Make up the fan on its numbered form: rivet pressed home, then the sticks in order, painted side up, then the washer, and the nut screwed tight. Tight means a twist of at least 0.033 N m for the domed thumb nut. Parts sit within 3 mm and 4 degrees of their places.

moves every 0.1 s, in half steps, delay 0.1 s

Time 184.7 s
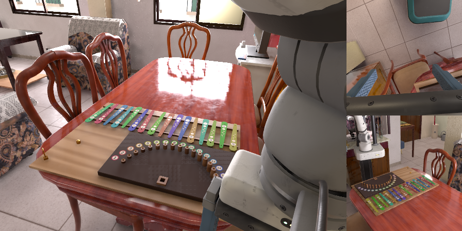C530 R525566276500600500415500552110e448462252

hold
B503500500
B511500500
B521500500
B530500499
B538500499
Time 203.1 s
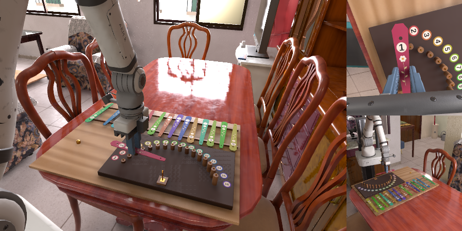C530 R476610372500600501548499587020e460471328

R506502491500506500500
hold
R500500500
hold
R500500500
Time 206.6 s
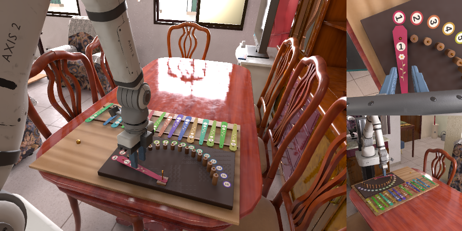C530 R477615373500600500545500589028e462474332

R497456587500438500500
R499478603500426500500
R499492610500422500500
R499498613500420500500
R497500614500418500500
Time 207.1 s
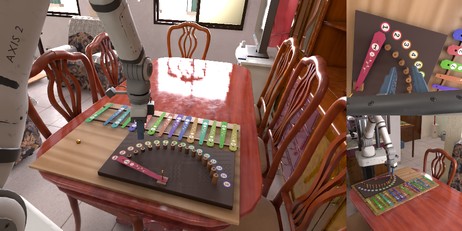C530 R477608397500600500488500599028e460478338

R497502611500418500500
R497502611503418500500
R497504611503418500500
R497512611500420500500
R499522603500426500500
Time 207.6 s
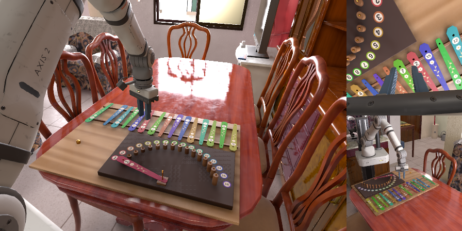C530 R476609427500600500422500563028e460492354

R500528587503436500500
R499526560503454500500
R499518533502474499500
R499510516502488499500
hold
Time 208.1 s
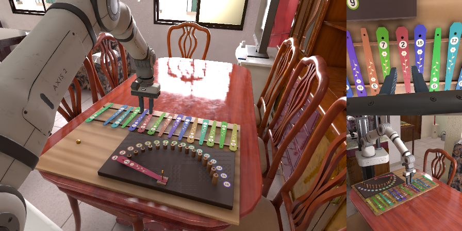C530 R476615445500600500403500524028e460509366

R500500500
hold
hold
R500516500
R500532500
R500542500
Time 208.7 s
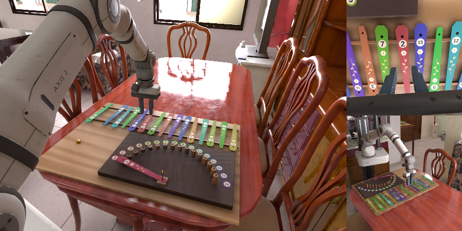C530 R476618445500600500403500523028e460510367

R500540500
R499530498
R499520498
R500512500
R500506500500500500487
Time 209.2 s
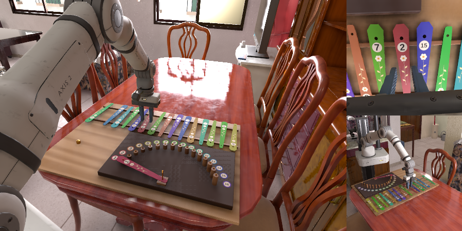C530 R476626445500600500403500523028e460515369

hold
hold
hold
R500498500
R500486500
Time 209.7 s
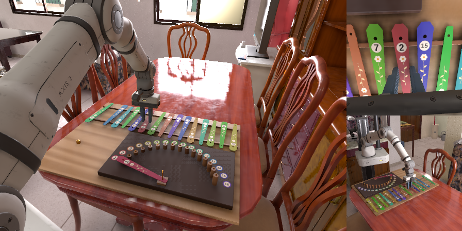C530 R476627445500600500403500523020e460516370

R500470497
R501448487500508500500
R501430474500520500500
R503428453500540500500
R503438430500556500500
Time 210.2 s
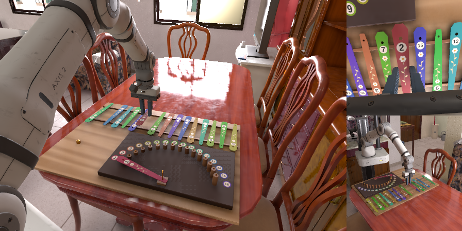C530 R476614441500600501406500533020e460508366

R504462415498570501500
R506482406498578501500
R506496404498580501500
R505498402500580500500
R505500402500580500500
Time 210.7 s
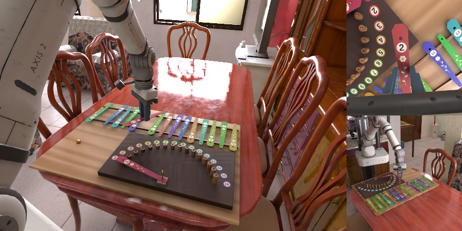C530 R478608417500600501448499585020e460489351

R505500402500582500500
R505500402498582501500
R505500402498580501500
R506504404498580501500
R506508406499578498500
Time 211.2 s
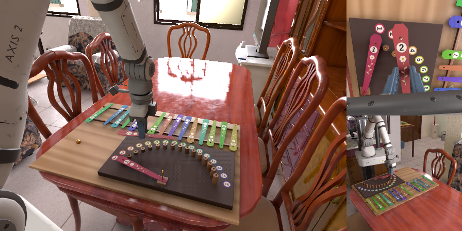C530 R479608388500600501528499596020e461476335

R504512418499568498500
R503514436500554500500
R503512460498534501500
R500506480498518501500
R500502493
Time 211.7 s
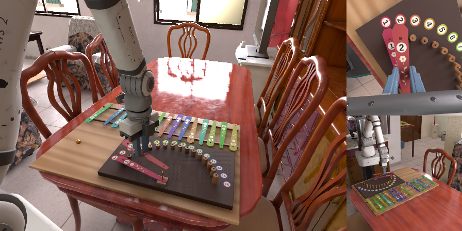C530 R480611373500600500565500576020e462473329

hold
R500500500
hold
R500500500
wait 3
R500502500500502500500
R500506500
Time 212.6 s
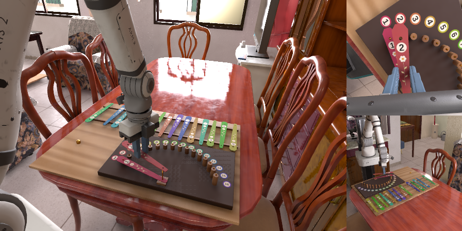C530 R480611373500600500566500575020e462473329

R500510500
R500514500
R500522500
R500530500
R500534500
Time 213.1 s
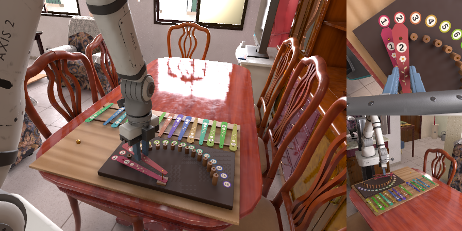C530 R480615373500600500567500574020e463474332

R500532500
R500522500
R500512500
hold
hold
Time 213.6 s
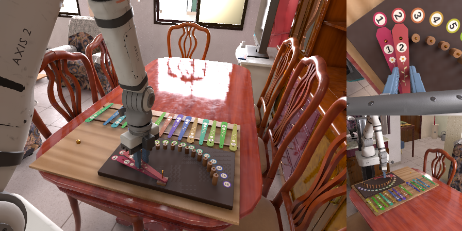C530 R480622373500600500567500574020e465479337

R500500500
hold
R500500500500500500510
R500500500500500500508
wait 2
R500496500
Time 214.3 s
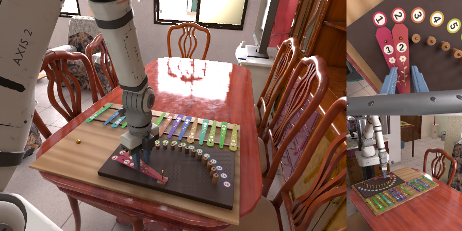C530 R480622373500600500567500574028e465479338

R500484500
R501468504500494500500
R505450521500480500500
R511438542500464500500
R517452564500442500500
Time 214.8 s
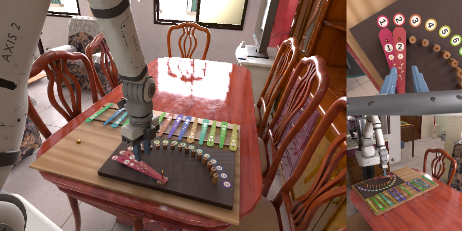C530 R480614376500600500559500581028e463476334

R522474581500426500500
R525492591500418500500
R524498594500416500500
R524500594502414499500
R524500594502414499500
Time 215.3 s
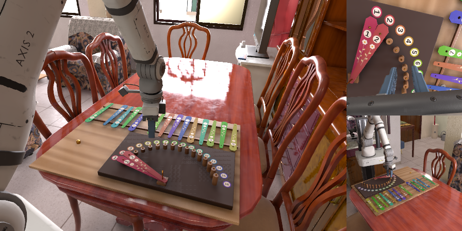C530 R487608399500600500492500600028e464480339

R524500594500416500500
R524502594500416500500
R524508594500414500500
R525514591503416500500
R522524581503426500500
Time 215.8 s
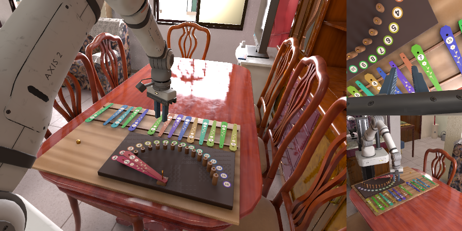C530 R493609424500600500423500564028e468494353

R519530566502440499500
R511526542502460499500
R505516521500480500500
R502506506500492500500
hold
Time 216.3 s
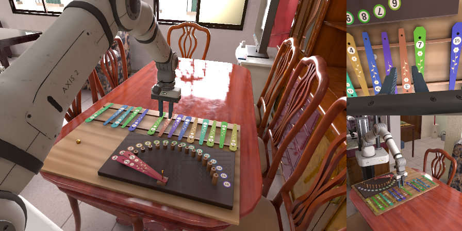C530 R497615437500600500404500529028e471508363

hold
hold
R500514500
R500532500
R500542500
R500538500
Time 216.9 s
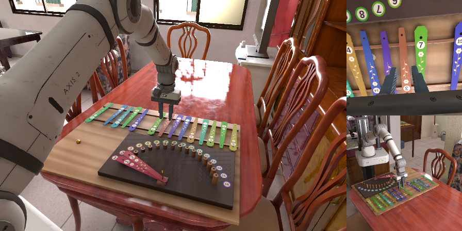C530 R497619437500600500404500528028e471510364

R499530498
R499520498
R500512500
R500506500502500499485
R500504500
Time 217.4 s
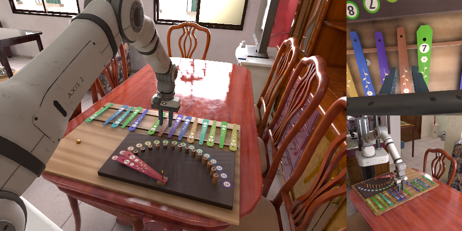C530 R497626437500600500404500528028e472514366

R500500500500500500500
hold
R500498500
R499486498
R498468497
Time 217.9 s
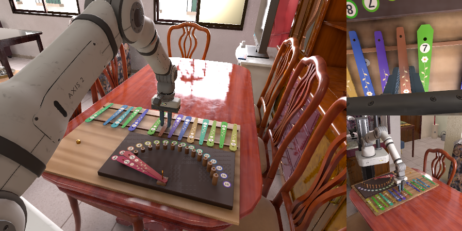C530 R497626437500600501404500528019e472514366

R497444485500494500500
R495428466500486500500
R490428436500474500500
R485440409500462500500
R483462389498454501500
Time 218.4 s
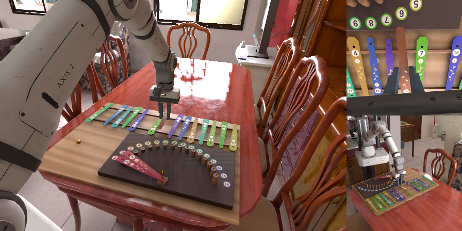C530 R496612430500600501402500518019e470500358

R483484379497450500500
R480498375497448500500
R477502375500448500500
R480504375500448500500
R481508377497450500500
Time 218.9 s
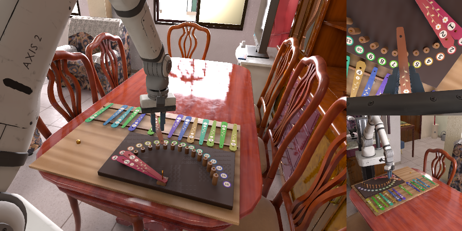C530 R490608398500600501404501472019e466481340

R483512393497456500500
R487514415500464500500
R491512447500476500500
R495508474498488501500
R498502491
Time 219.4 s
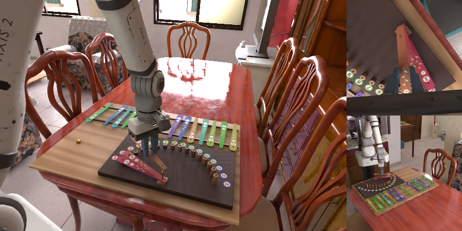C530 R486611372500600501420501439019e465473328

hold
hold
R500500500
R500502500
R500504500
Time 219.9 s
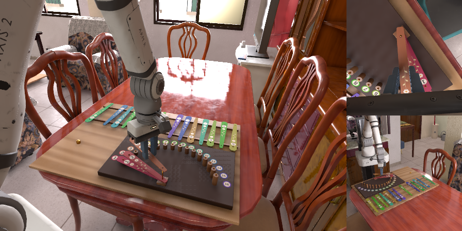C530 R486611371500600500422500438019e465473328

R500506500
R502510499
R500514497
R500522500
R500528500
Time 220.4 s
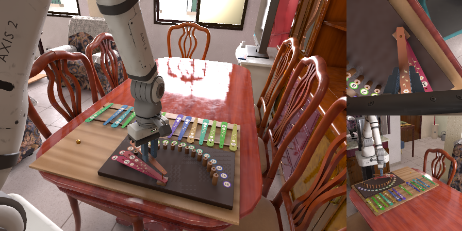C530 R486615371500600500421500438019e467475331

R500530500
R500528500
R500522500
R500514500
hold
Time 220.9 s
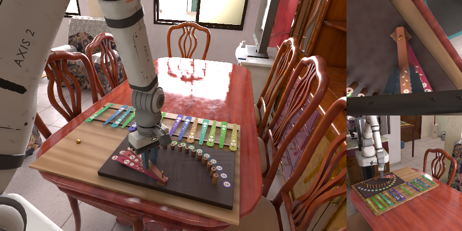C530 R486621371500600500422500438019e469478335

hold
hold
R500500500500500500510
R500500500500500500508
hold
hold
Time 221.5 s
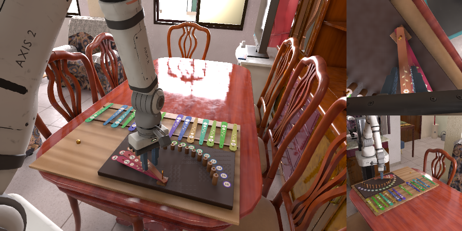C530 R486621371500600500422500438029e469479336

R500492500
R501478502
R509460513500506500503
R521444532500514500500
R539446556500526500500
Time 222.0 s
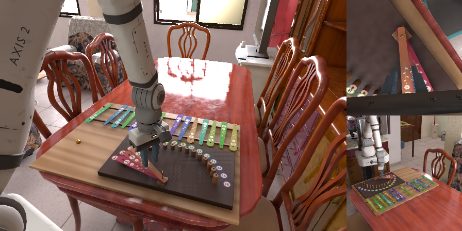C530 R487615373500600500420500441030e467475332

R554464580500536500500
R566484596500542500500
R569496601500546500500
R570498602500548500500
R570500602500548500500
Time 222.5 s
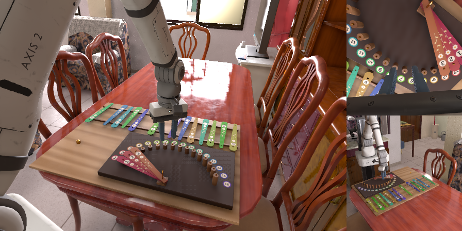C530 R503608396500600500404500473030e474485341

R570506602502546499500
R570512602502546499500
R564520594502542499500
R555528581502536499500
R540528558502526499500
